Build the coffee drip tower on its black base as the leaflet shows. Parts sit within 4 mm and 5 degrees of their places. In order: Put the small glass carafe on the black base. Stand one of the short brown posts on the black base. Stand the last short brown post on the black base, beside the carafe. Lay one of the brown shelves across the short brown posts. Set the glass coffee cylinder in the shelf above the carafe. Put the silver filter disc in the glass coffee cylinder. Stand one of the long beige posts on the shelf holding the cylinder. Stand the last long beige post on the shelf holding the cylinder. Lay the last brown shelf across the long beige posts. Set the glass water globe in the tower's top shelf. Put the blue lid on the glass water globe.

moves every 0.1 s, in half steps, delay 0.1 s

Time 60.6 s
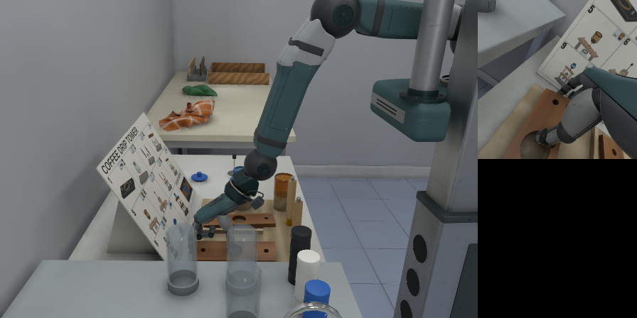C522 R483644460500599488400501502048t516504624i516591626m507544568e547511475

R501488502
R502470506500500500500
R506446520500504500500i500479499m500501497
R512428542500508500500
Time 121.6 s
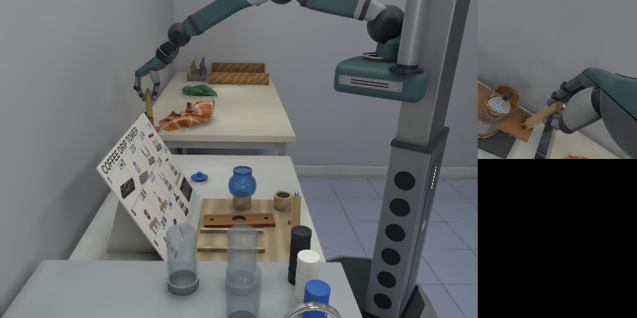C522 R421586602500600500401500511014t515531625i524559626m506561625e531498594

hold
Rt501509498i499494499m500497499
Rt500503500i500498500m500499500
Rt500499500i500501500m500501500
Rt500497500i500503500m500503500
Rt500495500i500505500m500505500
Rt500488499i499514499m500514500
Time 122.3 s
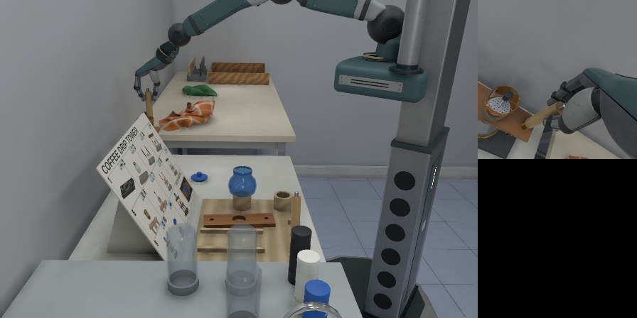C522 R421586602500600500401500511018t515529625i525561626m506562625e531498594

Rt500491499m500510500
Rt500495499i499508499
Ri500502500m501501500
hold
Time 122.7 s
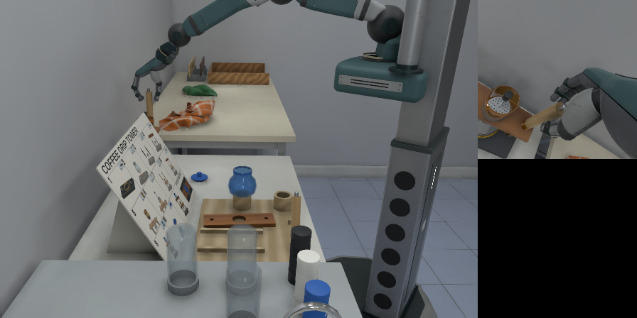C522 R421587602500600500401500511038t515520624i524573625m506573625e531498594

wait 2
R500496500
R500478500
R500458500
R503442499
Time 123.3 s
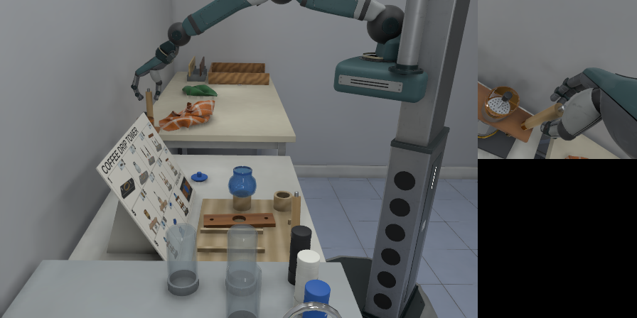C522 R421585602500600500401500511039t515520624i524573626m507573625e531497594

R504438493
R513448473500496500500
R526466447500492500500
R544486424500488500500
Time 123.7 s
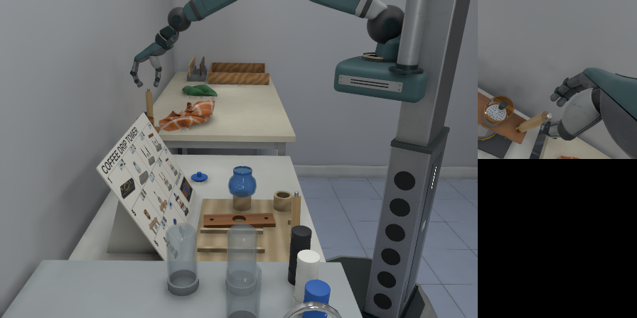C522 R422573600500600500400500510039t515520624i524573626m507573625e534489593

R554500410500486500500
R562508407500486500500
R564512405501486498500
R566516406501484498500
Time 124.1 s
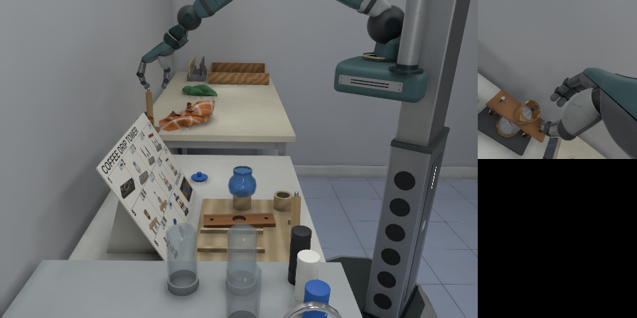C522 R433572583499600500400499501039t515520624i524573626m507573625e539477586

R568518407501484498500
R570520409500484500500
R570520409498484499500
R570520409498484499500
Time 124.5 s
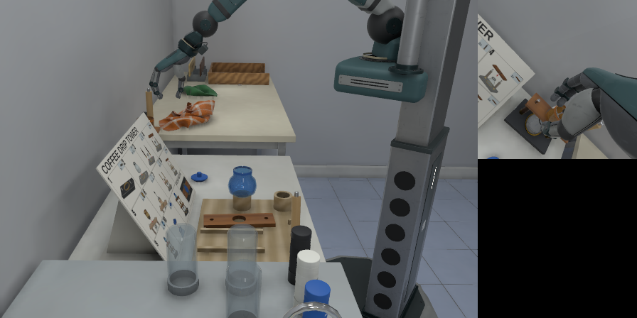C522 R447576564499600500401499489039t515520624i524573626m507573625e545470578

R571520410501482498500
R573522412501482498500
R575522413500482500500
R575522413498482499500
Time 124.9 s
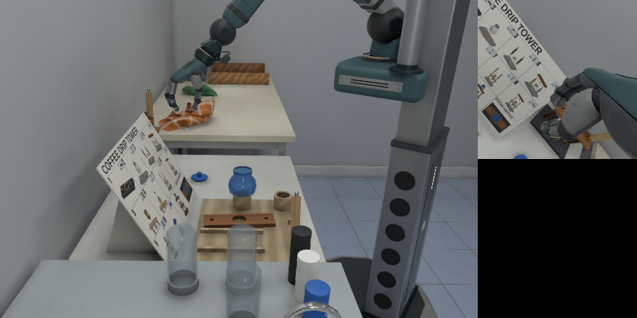C522 R460580548500600501402500478039t515520624i524573626m507573625e550466571

R575522413500480500500
R575522413501480498500
R577522413501480498500
R578522414498480499500
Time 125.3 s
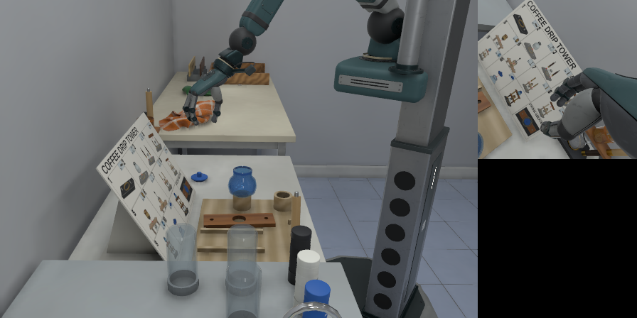C522 R475584531499600500406499465039t515520624i524573626m507573625e554464563

R578524414498478499500
R578524414500478500500
R578522416500478500500
R580524417500478500500
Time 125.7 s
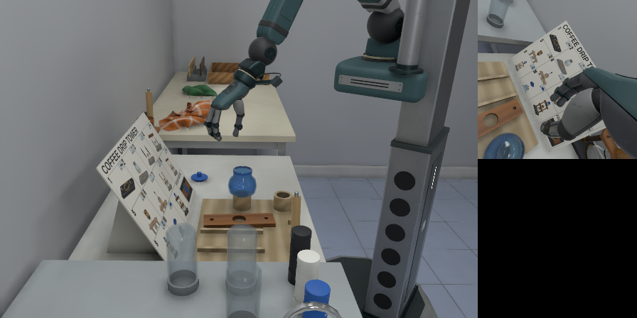C522 R493590512500600500414500449039t515520624i524573626m507573625e558464554

R580524417500478500500
R582524417501478498500
R582522417500478500500
R582524417500476500500
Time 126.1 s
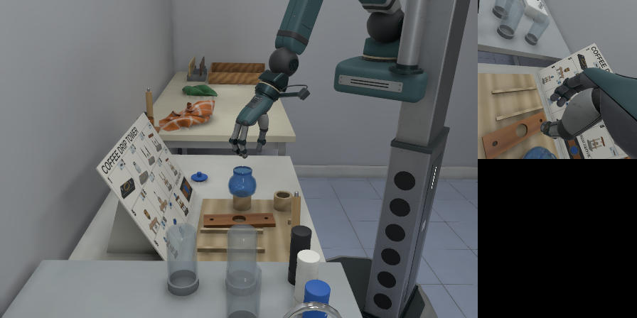C522 R507594497500600500422500437039t515520624i524573626m507573625e563466545

R582524417500476500500
R579524418498478499500
R575524424498480499500
R561520436498484499500
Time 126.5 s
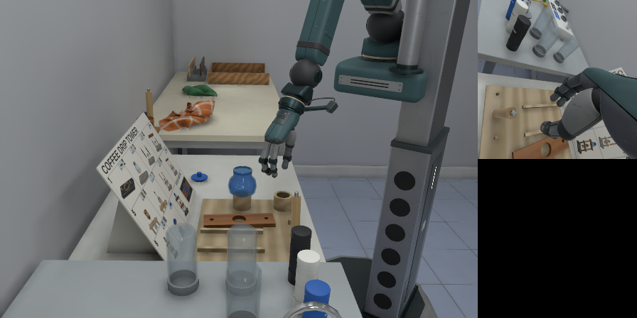C522 R525600479500600500435500424039t515520624i524573626m507573625e568470534

R547514452500488500500
R526506473
R511502491500498500500
hold
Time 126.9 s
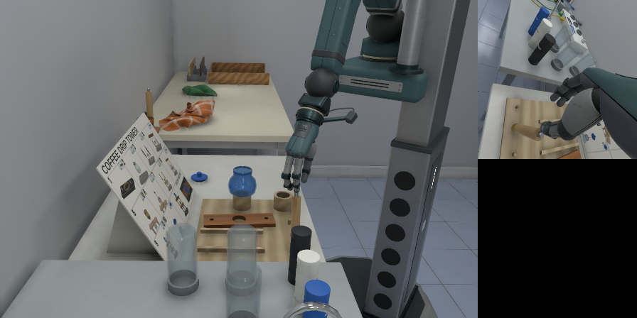C522 R534603469500600500442500418039t515520624i524573626m507573625e572473529

hold
hold
hold
R506520502500500500500t501502500i500499500
R510542503500498500500t501506500i500497500m500498500
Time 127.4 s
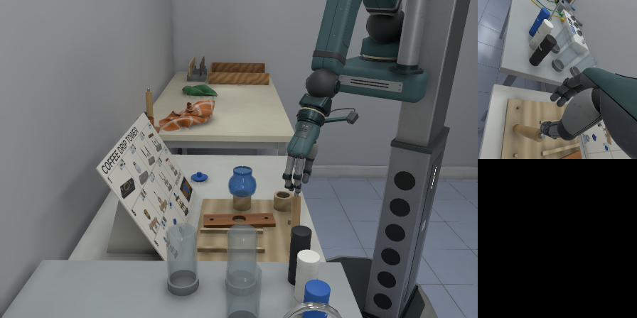C522 R535603468500600500443500418039t515520624i524573626m507573625e572473528

R508562502t500501500i500499500m500499500
R504568501t500504500i500497500m500497500
R502560501t500501500i500499500m500499500
R500542500t500505499i500497499m500498499
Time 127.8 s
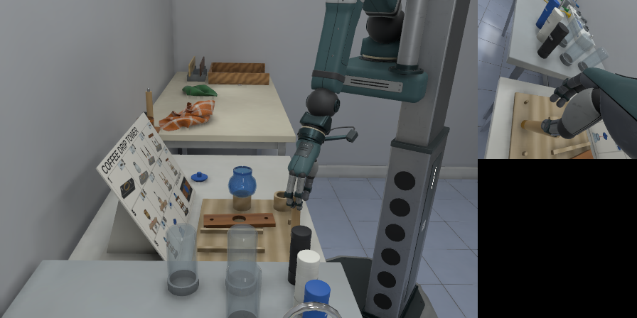C522 R536616469500600500443500418033t515523624i524571626m507571625e569481524

R500522500t500499500i500500499m500499500
Ri500501500
hold
hold
Rt500503500i500496500m500496500
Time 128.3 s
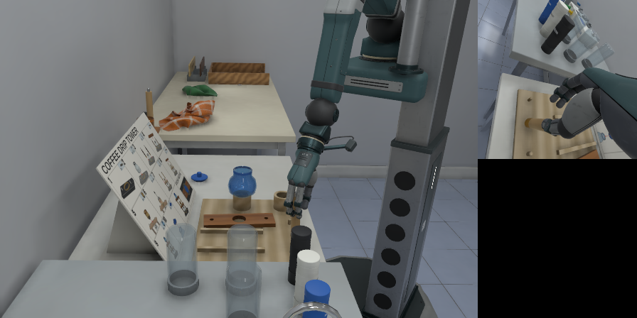C522 R536620469500600500443500418032t515523624i524571625m507570625e568486522

hold
Rt500504500i500495500m500495500
Rt500503500i500496500m500495500
Rt500503500i500496500
Rt500503500i500495500m500495500
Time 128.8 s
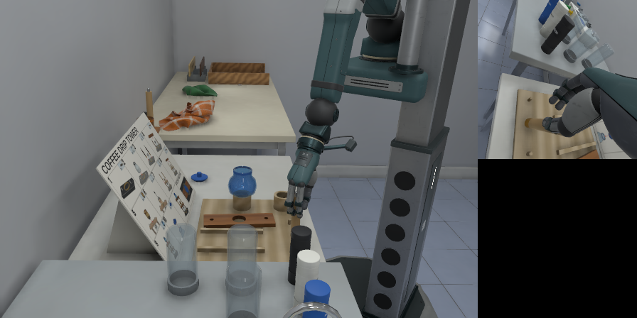C522 R536620469500600500443500418023t515527624i524566625m507565625e568486522

Rt500503500i500495500m500495500
Rt500503500i500495500m500495500
Rt500503500i500495500m500495500
Rt500498500i500495500m500495500
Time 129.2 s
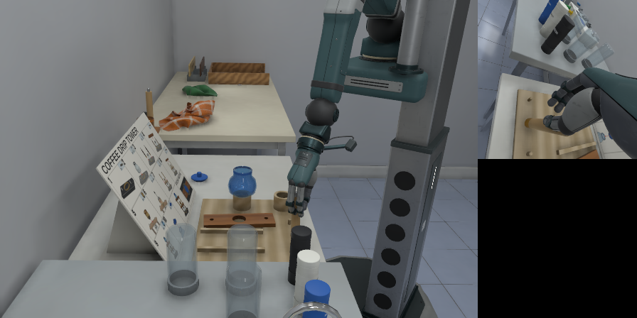C522 R536620469500600500443500418014t515530624i524560625m507559625e568486522

Ri500495500m500495500
Ri500495500m500495500
Ri500495500m500496500
Rt500505499i499498499m500499499
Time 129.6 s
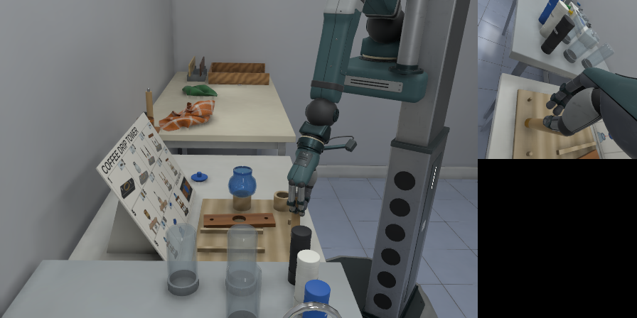C522 R536620469500600500443500418010t515529624i524554626m507553625e568486522

Rt500505501i500497500m500499500
Rm500499500
Rt500504501
Rt500506500
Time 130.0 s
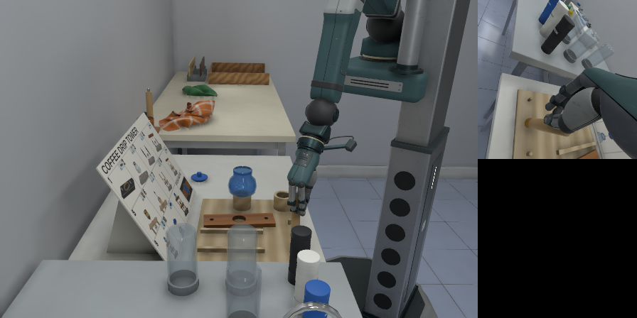C522 R536620469500600500443500418004t515532624i524552626m507551625e568486522

Rt500507499
Rt500507499
hold
Rt500504499i499498499m500498499
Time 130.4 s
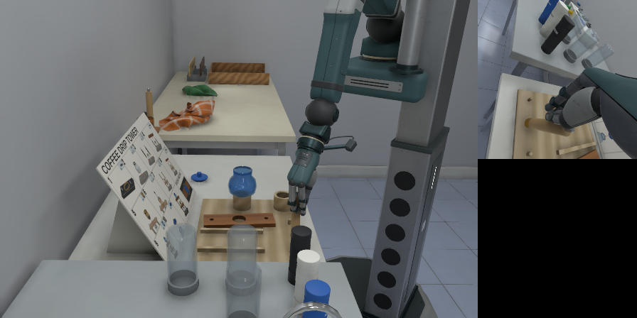C522 R536620469500600500443500418000t516539624i524550626m507550625e568486522

Rt500507497i499496498m499496498
Rt500504498i499499499m499499499
Rt500493500i502513502m500510501
Rt500481501i501521501m500519501
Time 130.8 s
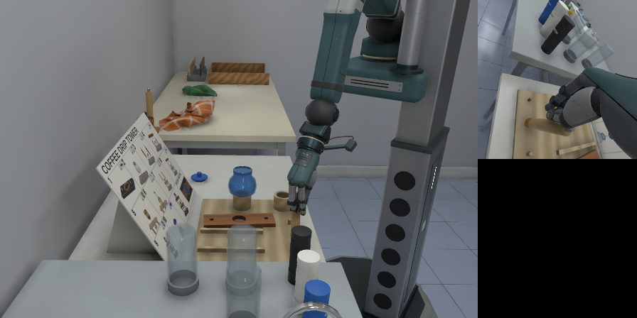C522 R536620469500600500443500418000t515541623i524550625m506550625e568486522

Rt500478501i500521501m500523501
Ri499515499m500517500
Ri499508499
hold
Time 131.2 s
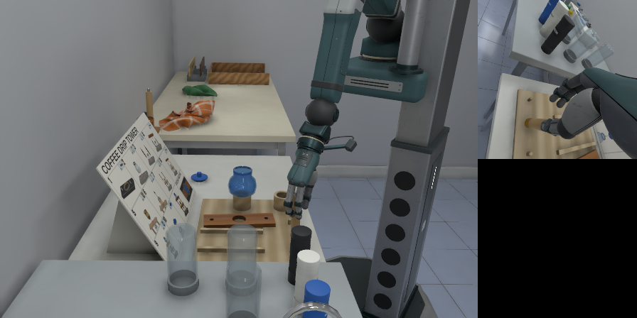C522 R536620469500600500443500418037t515520624i524572626m506573626e568486522

hold
Rt500499500i500501500
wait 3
R501500503
R503500505
R504500506
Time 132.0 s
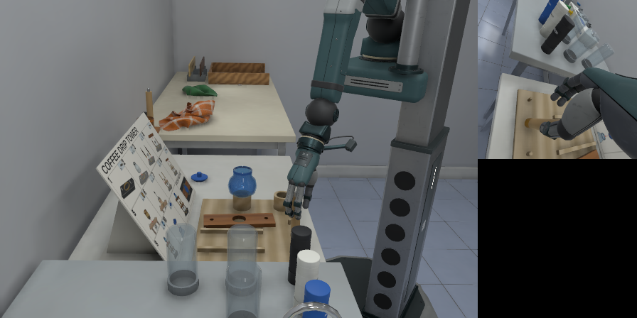C522 R536620469500600500443500418042t515518624i524575625m506575625e568486522

R504500506
R504500506
R504498508
R504498508
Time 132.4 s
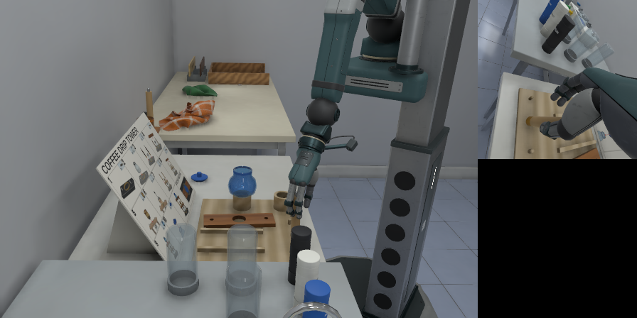C522 R537620470500600500443500418042t515518624i524575625m506575625e568486522

R504500506
R504500506
R504500506
R502498507498504499500
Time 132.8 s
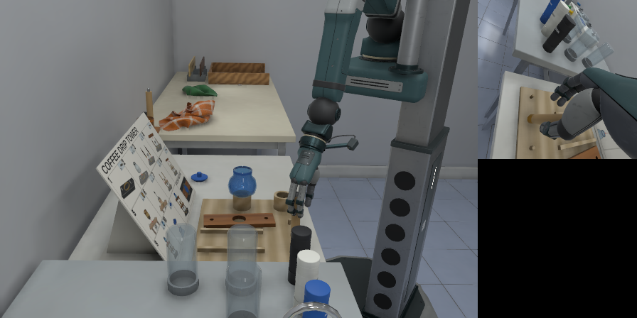C522 R538620471500600500443500418042t515518624i524575625m506575625e568485522

R498500508492508499500
R492500510485514499500
R487500513482520498500
R487500515478522495500
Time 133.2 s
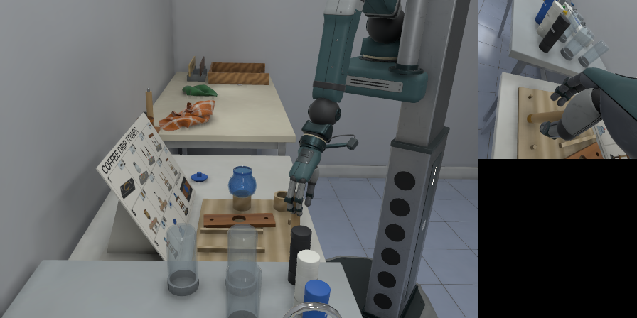C522 R537620472500600495439496421042t515518624i524575625m506575625e567485523

R487502513478522497500
R490502511480518498500
R492502510486514498500
R496500507492508498500
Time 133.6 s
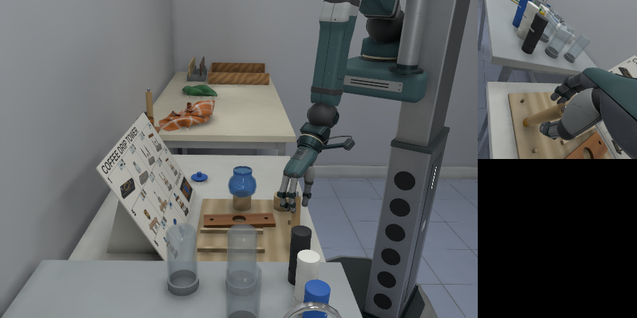C522 R535620474501598481429487431042t515518624i524575625m506575625e565487523

hold
hold
hold
Rt500505500i500495500m500495500
hold
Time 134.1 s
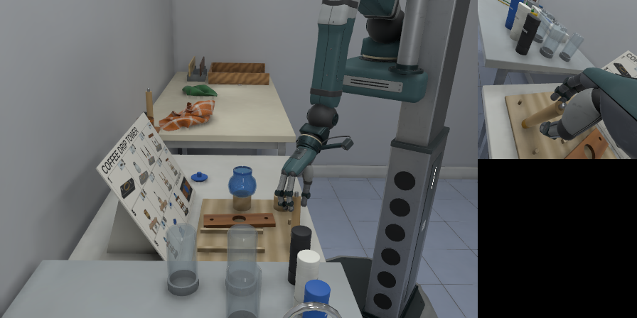C522 R534620475501597476425485436042t515518624i524575625m506575625e564488523

Rt500505500i500495500m500495500
Rt500504500i500494500m500495500
Rt500504500i500495500m500495500
Rt500504500i500494500m500495500
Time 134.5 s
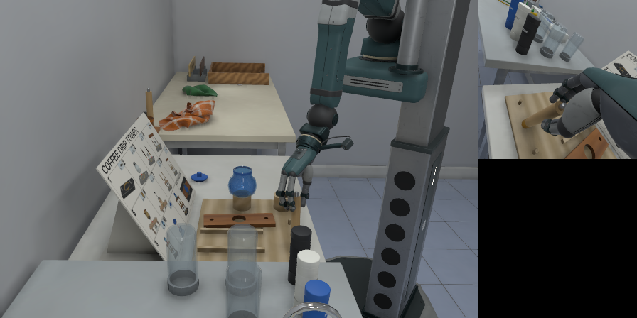C522 R534620475501597476425485436029t515524624i524568626m506568625e564488523

Rt500504500i500494500m500495500
R500500500t500504500i500494500m500495500
Rt500505500i500494500m500495500
Rt500505500i500498500m500495500
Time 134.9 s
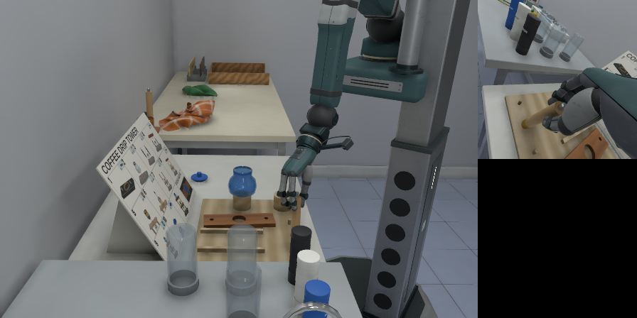C522 R534620475501597476425485436018t515528625i524562626m506562626e564488523

Rt500499500m500494500
Rt500503499i499496499m500499499
Rt500507498i499494498m500498498
Rt500510497i499494498
